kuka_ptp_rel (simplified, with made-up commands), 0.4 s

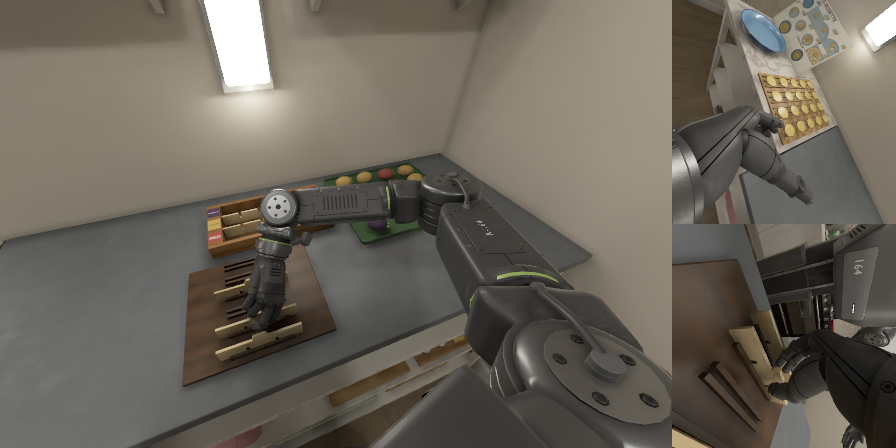R joints 79 43 -89 102 129 -73 -131, 407 -51 911, 11 56 -82, -98 20 0, 22, tips 12 22 105, 20 56 105, 5 56 106, -9 34 56, -18 33 50. L joints 145 116 -116 87 100 -63 69, 422 606 1056, 69 -67 -25, -50 -71 50, 81, tips 13 10 103, 18 -89 104, 3 -90 105, -11 -90 102, -24 -88 86. Torso joints 679. Base. Head -33 42. Camera 123 -44 1356, 63 -40 -67, -54 -84 0

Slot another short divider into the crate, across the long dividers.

R: PTP_REL {A1 -0.16, A2 0.04, A3 0.07, A4 0.09, A5 -0.13, A6 0.04, A7 0.03}
R: GRIP(21.8)
